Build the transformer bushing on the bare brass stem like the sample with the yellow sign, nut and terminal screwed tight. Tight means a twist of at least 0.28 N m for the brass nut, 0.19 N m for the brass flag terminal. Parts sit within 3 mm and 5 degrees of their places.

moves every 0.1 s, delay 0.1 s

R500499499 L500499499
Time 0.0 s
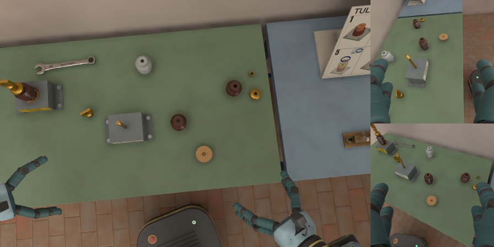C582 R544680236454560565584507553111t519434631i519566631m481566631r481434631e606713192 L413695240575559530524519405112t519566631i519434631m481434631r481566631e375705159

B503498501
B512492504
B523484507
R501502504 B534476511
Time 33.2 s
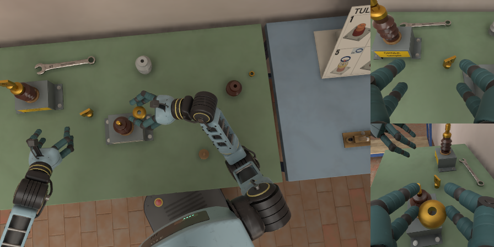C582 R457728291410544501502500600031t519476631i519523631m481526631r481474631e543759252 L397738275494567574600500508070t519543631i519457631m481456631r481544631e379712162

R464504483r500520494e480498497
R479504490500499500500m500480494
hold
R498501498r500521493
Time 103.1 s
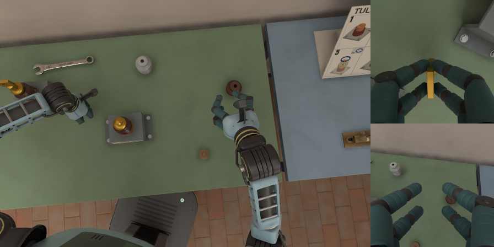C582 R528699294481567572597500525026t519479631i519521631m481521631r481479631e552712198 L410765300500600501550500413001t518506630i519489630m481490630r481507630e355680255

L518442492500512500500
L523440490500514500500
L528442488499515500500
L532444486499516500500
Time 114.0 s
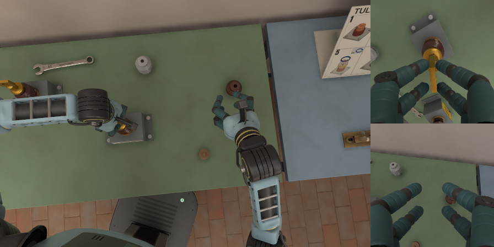C582 R528699293481567572597500525026t519479631i519521631m481521631r481479631e552712198 L447725286498600501450500414007t518512631i519489631m481488631r481514631e372674272

L500500499500554500500r500495499
L500500499
Li500501500
L500500499500503500500
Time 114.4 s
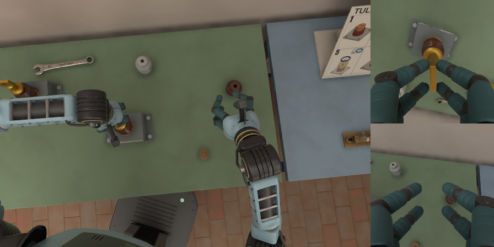C582 R528699293481567572597500525026t519479631i519521631m481521631r481479631e552712198 L446725286499600502406500465007t518512631i519489631m481488631r481512632e372672272

hold
Li500500499r500496498
hold
L500493499
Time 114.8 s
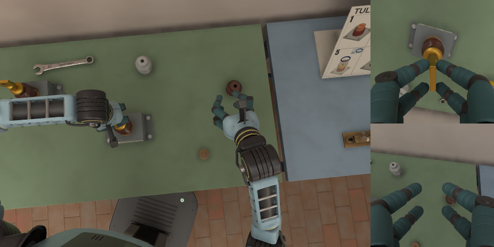C582 R528699293481567572597500525026t519479631i519521631m481521631r481479631e552712198 L446725286499600502406500466007t518512631i519489631m481488631r481512631e372672272

L500483499i500499500
L501478500500487500500r500497499
L501484499500463500500
L500492499500441500500r500501500
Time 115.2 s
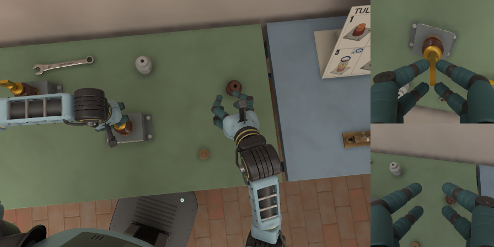C582 R528699294481567572597500525026t519479631i519521631m481521631r481479631e552712198 L446720286499600502409500459008t518512631i519488631m481488631r481509630e372671273

L500497499500428500500r500502501
L500499499500423500500r500503501
L500500499500422500500
L500500499500422500500
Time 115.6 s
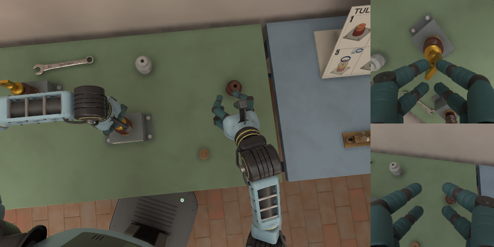C582 R528699293481567572597500525026t519479631i519521631m481521631r481479631e552712198 L447719286498600500466500406008t518512631i519488631m481488631r481511631e373672273

L499500499500422500500
L499499499500422500500e500503499
L499499499500422500500
L500499499500421500500
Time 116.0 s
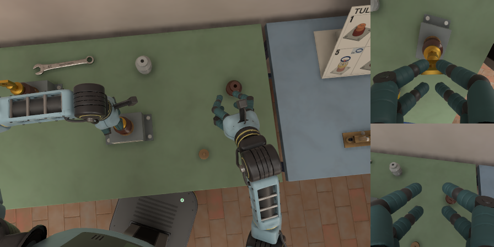C582 R528699293481567572597500525026t519479631i519521631m481521631r481479631e552712198 L447719286498600499542499409008t518512631i519488631m481488631r481512631e373674272

L500500499500421500500
L500500499500422500500
L499500499500422500500
L499505498500435500500
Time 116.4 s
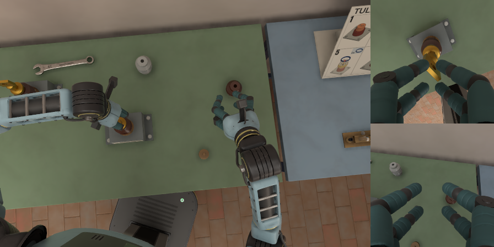C582 R528699293481567572597500525026t519479631i519521631m481521631r481479631e552712198 L447719286500600498597499477008t518512631i519488631m481488631r481512631e373675272

L499516498500459500500
L500520499500494500500
L500515499500531500500
L500507499501558500500
